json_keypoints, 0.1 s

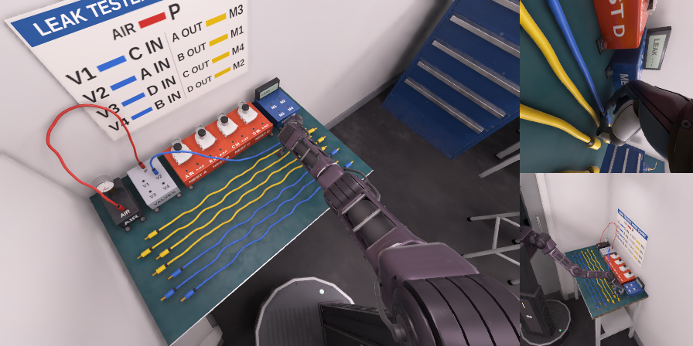R 50 -734 803, -65 -17 -74, 35 -93 -9, 3, tips 13 26 91, 16 46 92, 5 36 59, -8 34 53, -18 33 47. Base. Camera 270 -212 1525, -7 -44 -89, -100 8 4
{"arm": {"points": [127.9, -712.8, 892.1, 46.3, -723.0, 803.9, 54.3, -744.3, 802.0], "thumb": [12.9, 25.8, 90.8], "index": [15.7, 46.1, 92.1], "middle": [5.3, 36.3, 58.7], "ring": [-8.3, 33.7, 52.7], "little": [-17.5, 33.3, 47.5]}, "base": [0.0, 0.0, 0.000]}

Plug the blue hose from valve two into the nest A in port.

{"arm": {"points": [126.8, -712.5, 889.3, 45.5, -723.6, 801.1, 52.4, -742.3, 799.3], "thumb": [17.9, 49.7, 75.7], "index": [20.5, 25.5, 74.9], "middle": [5.3, 36.3, 56.0], "ring": [-8.3, 33.6, 51.3], "little": [-16.7, 32.8, 46.3]}}
